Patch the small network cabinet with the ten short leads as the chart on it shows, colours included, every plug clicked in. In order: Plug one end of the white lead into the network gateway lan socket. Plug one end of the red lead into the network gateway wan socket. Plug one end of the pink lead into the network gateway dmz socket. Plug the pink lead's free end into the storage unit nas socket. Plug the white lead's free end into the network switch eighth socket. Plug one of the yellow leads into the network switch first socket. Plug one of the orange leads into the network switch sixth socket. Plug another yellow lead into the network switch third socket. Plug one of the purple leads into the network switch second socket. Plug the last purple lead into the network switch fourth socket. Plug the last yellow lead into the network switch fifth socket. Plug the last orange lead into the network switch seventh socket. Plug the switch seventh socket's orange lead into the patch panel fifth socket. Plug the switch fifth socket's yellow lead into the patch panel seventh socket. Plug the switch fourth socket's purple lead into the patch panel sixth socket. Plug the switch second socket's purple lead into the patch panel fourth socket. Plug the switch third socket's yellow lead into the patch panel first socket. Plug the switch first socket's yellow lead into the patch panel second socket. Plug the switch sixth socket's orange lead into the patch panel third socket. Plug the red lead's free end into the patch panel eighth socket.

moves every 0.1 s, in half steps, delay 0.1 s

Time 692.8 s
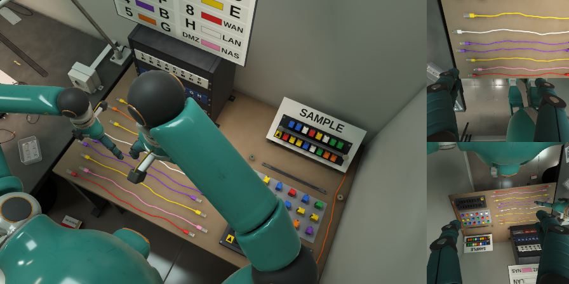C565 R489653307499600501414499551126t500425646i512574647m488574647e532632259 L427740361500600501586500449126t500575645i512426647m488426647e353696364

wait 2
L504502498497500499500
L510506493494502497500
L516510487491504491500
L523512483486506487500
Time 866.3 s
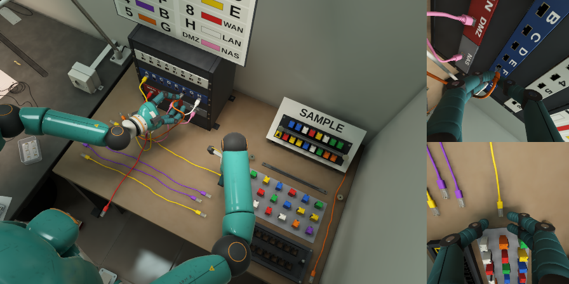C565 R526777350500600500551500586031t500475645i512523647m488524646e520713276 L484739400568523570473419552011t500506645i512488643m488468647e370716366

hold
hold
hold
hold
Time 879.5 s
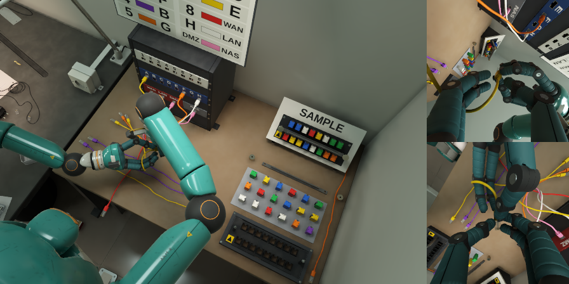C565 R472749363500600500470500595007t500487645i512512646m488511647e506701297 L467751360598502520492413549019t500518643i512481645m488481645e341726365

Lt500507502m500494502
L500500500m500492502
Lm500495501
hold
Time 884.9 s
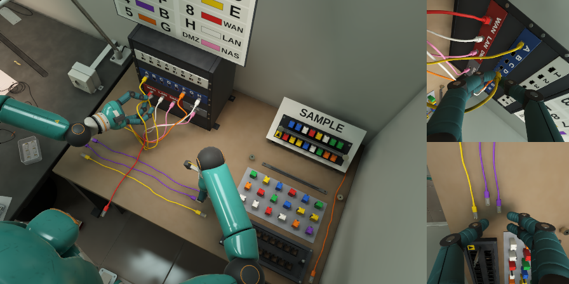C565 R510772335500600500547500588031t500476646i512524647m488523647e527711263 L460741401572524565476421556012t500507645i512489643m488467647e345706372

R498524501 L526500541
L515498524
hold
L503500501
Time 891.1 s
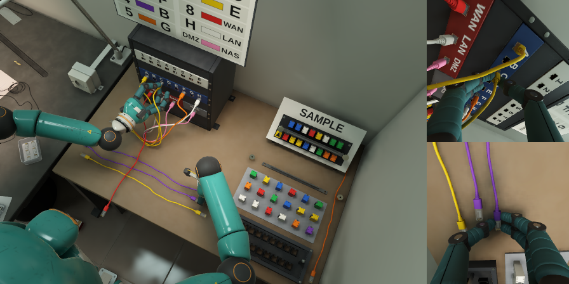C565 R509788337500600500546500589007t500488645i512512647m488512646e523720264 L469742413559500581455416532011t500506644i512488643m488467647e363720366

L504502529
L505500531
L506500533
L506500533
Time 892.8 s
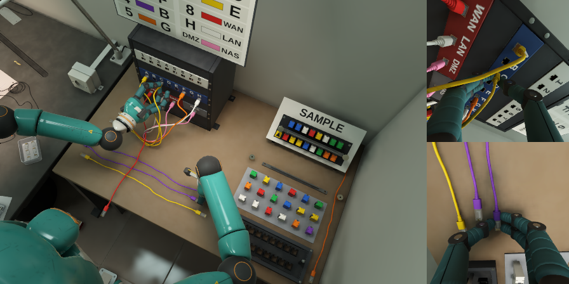C565 R509789337499600500546501589007t500487645i512512646m488511646e524720264 L469742413558499581455416531012t500506645i512487644m488467647e363720367

Lt500535499i500476503
Lt500515500i500488501
L501504502t500499500i500499499
Lt500493501i500504500
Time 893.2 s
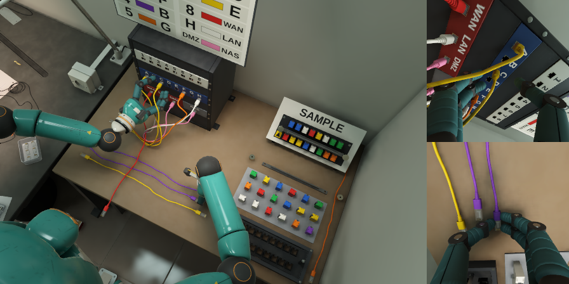C565 R509788337500600500546500589007t500488645i512512646m488511646e523720264 L468742412558499581455416531049t500535645i512467647m488471647e363719367

Li500504500
hold
hold
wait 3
R501484502500498500500 L493500490503500510500
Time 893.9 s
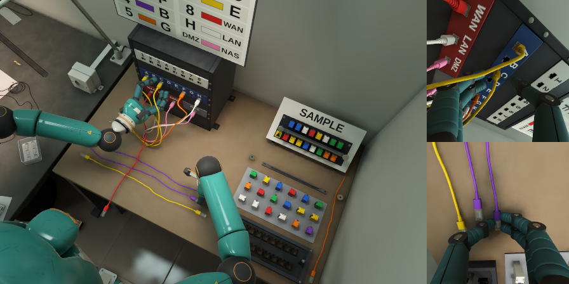C565 R509788337500600500546500589007t500488645i512512646m488511646e524720264 L468742412559499581455416531042t500530645i512471647m488471647e363720367

R501454502 L480500470511500526500
R491424509502488499500 L474498464520500539500
R473412521502472499500 L475502475525500548500
R451420535500462500500e491460548 L480504488525500552500
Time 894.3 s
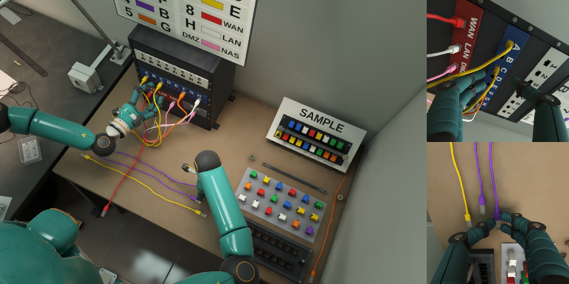C565 R507777338500600501540499592007t500488645i512512647m488511646e525716265 L464742406558503581475406522042t500530645i512471647m488471647e360716368

R433434549497458499500 L481504494526500554500
R423444556498454501500 L483504493527500556500e511454508
R419448556500454500500 L481502494529500555500e514452506
R419446556500456500500 L473502492528500553500
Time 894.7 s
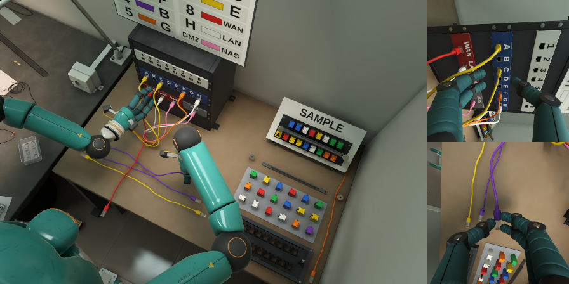C565 R492763349500600500508500600007t500488645i512512647m488511646e520709277 L460743405556510582515401501042t500530645i512471647m488471647e361707371

R419448556500456500500 L454510486523498549500
R426452553500458500500 L437510474
R439460543500466500500 L426508458495500491500
R459472530501478502500 L436508443481504467500
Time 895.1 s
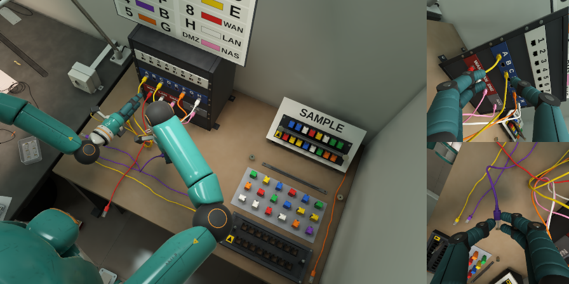C565 R474751362500600500473500596007t500488645i512512647m488511646e507702295 L447745399553512584537408490042t500530645i512471647m488471647e354701372

R481488512500490500500 L462512436471512459500
L492518434467522459500
L514526432466532461500e461526494
R503500501 L525528431465536464500
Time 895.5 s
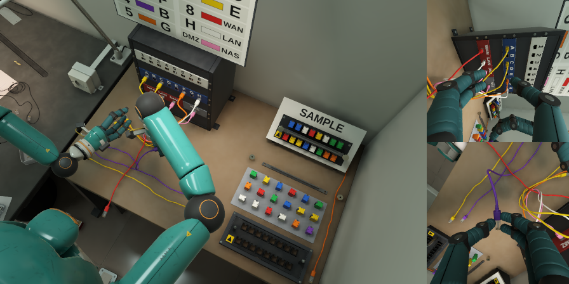C565 R472749363500600500469501595007t500488645i512512647m488511646e505701297 L444748384569513571508401510042t500530645i512471647m488471647e343708371

L527530431466538466500
R500500500 L531530434466538466500
L536528440465538464500
L543520457467536468500
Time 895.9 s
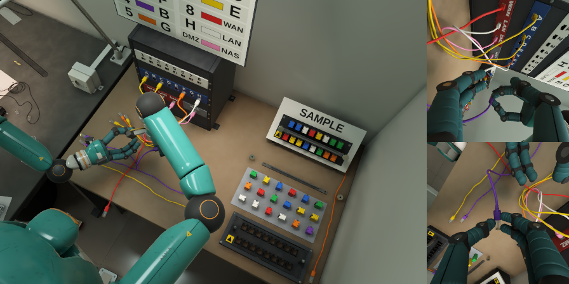C565 R472749363500600500469500595007t500488645i512512647m488511646e505701297 L450754371587509549491406532042t500530645i512471647m488471647e338714369

L550510478473530474500e510526493
L539502493482520482500
L519500497492510493500
hold
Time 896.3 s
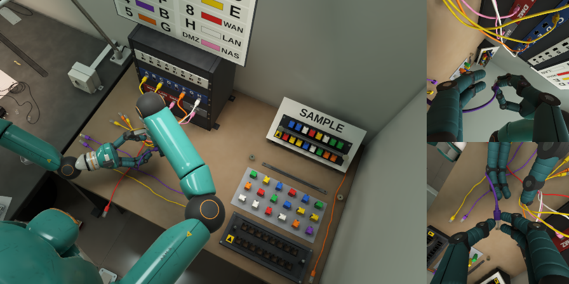C565 R472749363500600500469500595007t500488645i512512647m488511646e505701297 L459756366595500531484415551042t500530645i512471647m488471647e339721367

hold
hold
hold
hold
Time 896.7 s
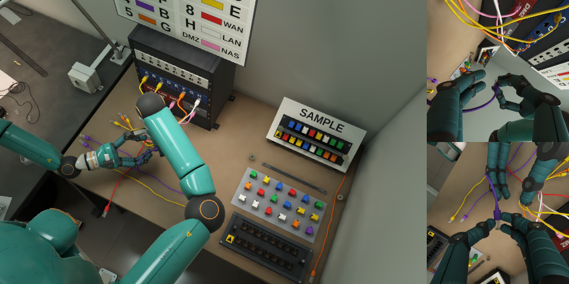C565 R472749363500600500469500595007t500488645i512512647m488511646e505701297 L459756366595500531484415550042t500530645i512471647m488471647e339721367

R499498498
hold
hold
hold
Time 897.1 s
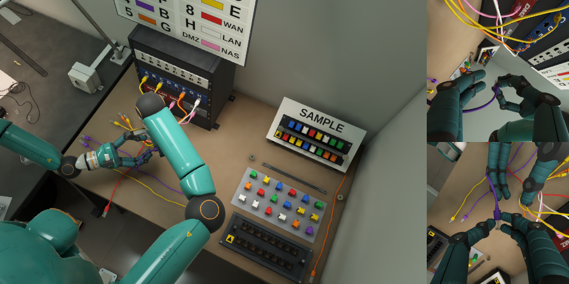C565 R472749363500600500469500595007t500488645i512512647m488511646e505701297 L459756366595500531484415550042t500530645i512471647m488471647e339721367

hold
hold
hold
hold
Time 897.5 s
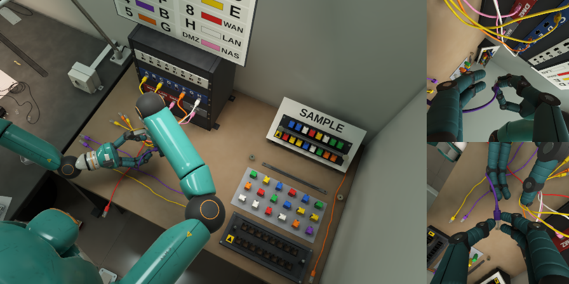C565 R472749363500600500469500595007t500488645i512512647m488511646e505701297 L459756366595500531484415550042t500530645i512471647m488471647e339721367

hold
hold
hold
hold
